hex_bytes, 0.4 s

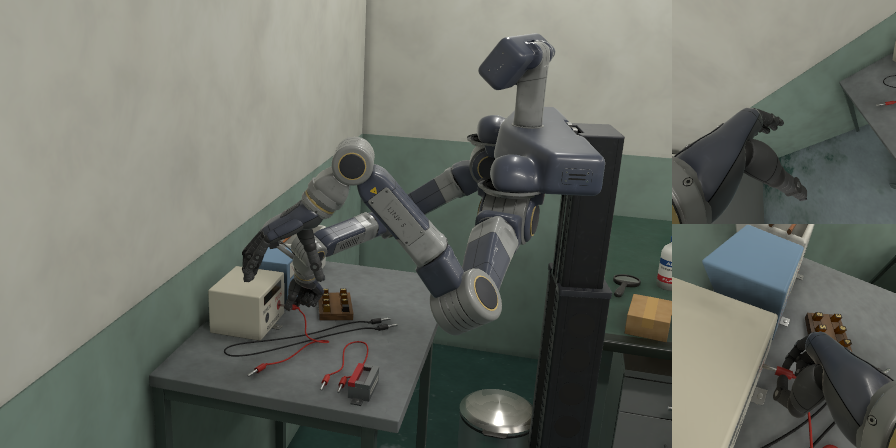R -103 840 1746, -38 92 -6, 36 21 91, 2, tips 18 34 106, 18 58 108, 6 45 63, -11 43 56, -22 42 51. L -77 491 1169, 0 100 0, 99 0 -12, 96, tips 15 12 123, 21 -106 124, 4 -106 125, -13 -107 122, -28 -104 102. Base. Camera 874, 1 32 95, 100 -2 0

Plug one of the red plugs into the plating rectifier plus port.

7F6806803800800800FFF800800800800800800800800800800800800800800800800800800800800800000800800800800800800800800800800800800800800800800800800
